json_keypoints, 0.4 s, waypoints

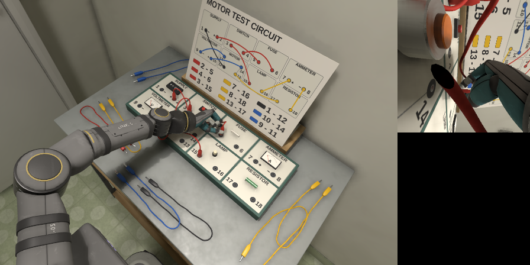R 621 137 53, 29 -71 -64, 95 18 24, 0, tips -1 34 101, 14 46 105, 6 38 53. Base. Camera 220 -93 744, 42 33 -84, 67 -74 4
{"arm": {"points": [585.9, 222.1, 130.6, 611.7, 135.6, 50.9, 630.8, 139.2, 55.7], "thumb": [-1.1, 34.0, 101.3], "index": [13.7, 46.4, 105.4], "middle": [5.6, 37.7, 52.5]}, "base": [0.0, 0.0, 0.000]}

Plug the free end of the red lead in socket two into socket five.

{"arm": {"points": [587.0, 219.7, 131.7, 607.5, 132.4, 50.7, 635.1, 137.6, 57.2], "thumb": [9.3, 22.4, 104.6], "index": [12.9, 56.8, 105.3], "middle": [5.6, 36.2, 62.0]}, "base": [0.1, -0.1, 0.000]}
